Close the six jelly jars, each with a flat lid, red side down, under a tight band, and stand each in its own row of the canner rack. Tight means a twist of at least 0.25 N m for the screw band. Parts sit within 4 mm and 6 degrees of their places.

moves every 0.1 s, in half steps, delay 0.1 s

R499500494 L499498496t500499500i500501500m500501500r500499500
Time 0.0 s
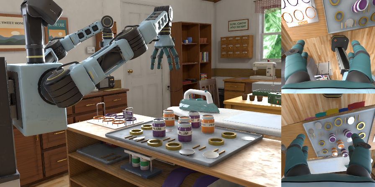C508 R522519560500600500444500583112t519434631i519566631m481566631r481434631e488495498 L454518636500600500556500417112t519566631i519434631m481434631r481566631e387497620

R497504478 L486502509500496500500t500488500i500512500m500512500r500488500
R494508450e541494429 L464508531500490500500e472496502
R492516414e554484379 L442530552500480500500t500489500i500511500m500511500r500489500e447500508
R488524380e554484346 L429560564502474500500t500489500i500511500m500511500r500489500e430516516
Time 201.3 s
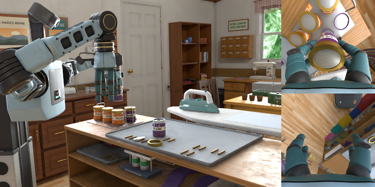C508 R470535473501600500499500600112t519434631i519566631m481566631r481434631e415513431 L454565718501600500502500600050t519531630i519464631m481464631r481532631e389522682

Lt499474492i501543484m501542484r501460483
hold
hold
hold
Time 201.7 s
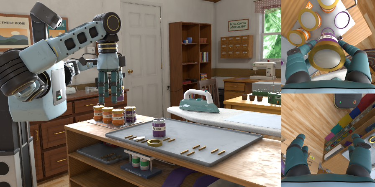C508 R472536472500600500500500600112t519434631i519566631m481566631r481434631e415513431 L457565718500600500502500600050t519531630i519464631m481464631r481532631e389523682

hold
hold
hold
Li501543484m501542484r501460483
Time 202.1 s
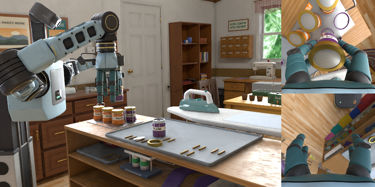C508 R471536473500600500500500600112t519434631i519566631m481566631r481434631e415513431 L456565718500600500502500600050t519531630i519464631m481464631r481532631e389522682

Li501543484m501542484r501460483
Li501543484m501542484r501460483
Li501543484m501542484r501460483
L501508498i501543484m501542484r501460483
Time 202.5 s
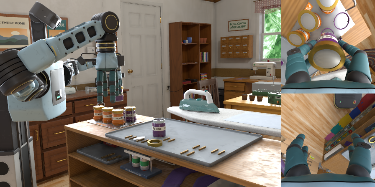C508 R471536473500600500500500600112t519434631i519566631m481566631r481434631e415513431 L456565718500600500502500600050t519531630i519464631m481464631r481532631e389522682

L507532496i501543484m501542484r501460483
L509564496i501543484m501542484r501460483
L507590496i501543484m501542484r501460483
L503600495i501543484m501542484r501460483
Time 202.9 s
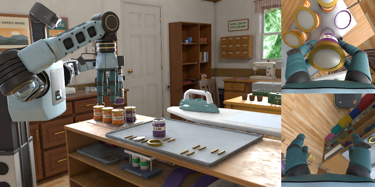C508 R471536473500600500500500600112t519434631i519566631m481566631r481434631e415513431 L457572718500600500502500600050t519531630i519464631m481464631r481532631e389523682

L499598496i501543484m501542484r501460483
L497580497i501543484m501542484r501460483
L497556497i501543484m501542484r501460483
L497538497i501543484m501542484r501460483
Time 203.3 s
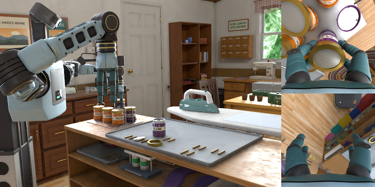C508 R471536473500600500500500600112t519434631i519566631m481566631r481434631e415513431 L458588718500600500502500600050t519531630i519464631m481464631r481532631e390523682

L497530497i501543484m501542484r501460483
L498528499i501543484m501542484r501460483
L498526499i501543484m501542484r501460483
L498520499i501543484m501542484r501460483
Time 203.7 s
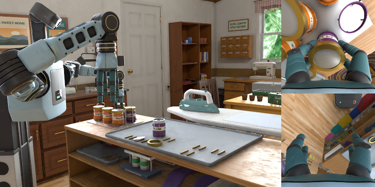C508 R471536473500600500500500600112t519434631i519566631m481566631r481434631e415513431 L458594718500600500502500600050t519531630i519464631m481464631r481531631e391524682

Li501543484m501542484r501460483
L497502497i502543484m502542484r501460483
Lt499475493i502543484m502542484r501460483
Li502543484m502542484r502460483
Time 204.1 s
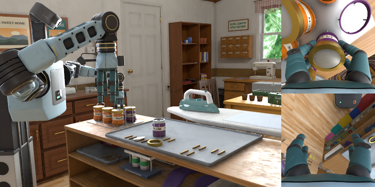C508 R471536473500600500500500600112t519434631i519566631m481566631r481434631e415513431 L458597718500600500502500600050t519531630i519464631m481464631r481531631e392524682

Li502543484m502542484r502460483
Li502542484m502542484r502459483
Li502542484m502542484r502459483
Li502542484m502542484r502459483
L500494498i502542484m502542484r502460483
Li502542484m502542484r502460483
Li502542484m502542484r502459483
L500496498i502542484m502542484r502459483
Li502542484m502542484r502459483
Li502542484m502542484r502460483
L498498499t500479495i501535489m501535489r501466488
Lt500492499i501514498m501514498r501486497
Lt500501500i500499500m500499500r500501500
Lt500503500i500497500m500497500r500503500
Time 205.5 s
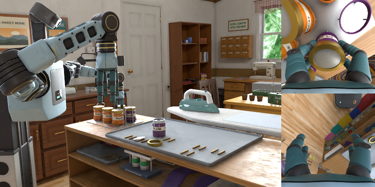C508 R471536473500600500500500600112t519434631i519566631m481566631r481434631e415513431 L458597718500600500502500600052t519532631i519464631m481464631r481532631e392525682

Lt500505500i500495500m500495500r500504500
Lt500508500i500494500m500494500r500507500
Lr500508500
Lt500504500i500499500m500500501r500505500
L498496499i500502500m500502500r500502500
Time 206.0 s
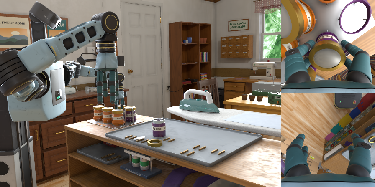C508 R471536473500600500500500600112t519434631i519566631m481566631r481434631e415513431 L458597718500600500502500600065t519540631i519458631m481458631r481539631e392524682

L498476499
L497450497r500499500
L500410492
L502382483500496500500
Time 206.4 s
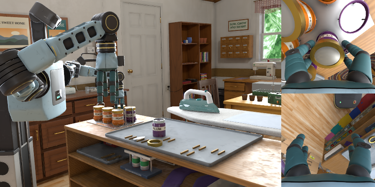C508 R471536473500600500500500600112t519434631i519566631m481566631r481434631e415513431 L458594718500600500502500600065t519541631i519459631m481459631r481541631e391524682

L514392445500472500500
L527424403500442500500
L537460366500418500500
L541482349498406500500e507510503
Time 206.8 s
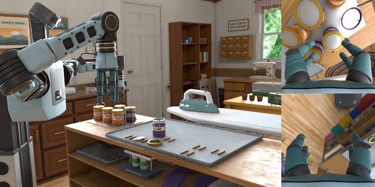C508 R471536473500600500500500600112t519434631i519566631m481566631r481434631e415513431 L460578711501600501489499599065t519541631i519460631m481460631r481540631e388522682

L541494342496404501500e517512502
L543498342496402501500
L543500342496402501500
L543500340498402499500
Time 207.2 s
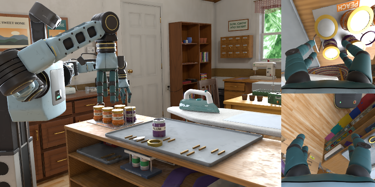C508 R471536473500600500500500600112t519434631i519566631m481566631r481434631e415513431 L467576686500600501440499580065t519541631i519460631m481460631r481540631e390523682

L543500340498402499500
L543500340498402499500
L543500340496402499500
L543502340498402499500
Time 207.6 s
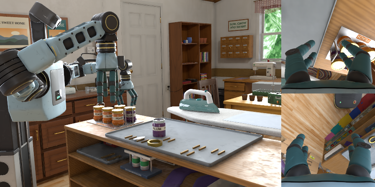C508 R471536473500600500500500600112t519434631i519566631m481566631r481434631e415513431 L474575660500600501407500536065t519541631i519460631m481460631r481540631e401526682

L543506340498402499500e618530470
L543510342498402499500e622528459
L541520342498402499500e620530449
L540534347498402499500e617534438
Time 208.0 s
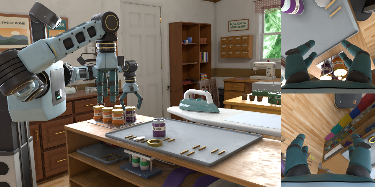C508 R471536473500600500500500600112t519434631i519566631m481566631r481434631e415513431 L481576634500600501402500480065t519541631i519460631m481460631r481540631e420531678

L537558358498402499500e605536432
L534580373498404499500
L523594406498412499500
L515596439498426499500
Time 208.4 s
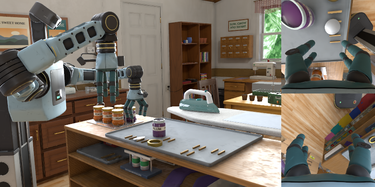C508 R471536472500600500500500600112t519434631i519566631m481566631r481434631e415513431 L488584611500600501427500431065t519541631i519460631m481460631r481540631e438537667

L505572470498450499500
hold
hold
L498502499500498498500
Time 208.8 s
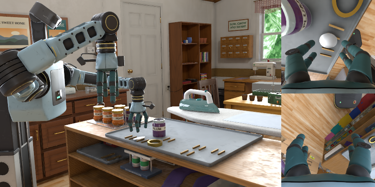C508 R471536472500600500500500600112t519434631i519566631m481566631r481434631e415513431 L490597603499600500454500411065t519541631i519460631m481460631r481540631e442543662

hold
L498500500
Lt500494500i500505500m500505500r500495500
hold
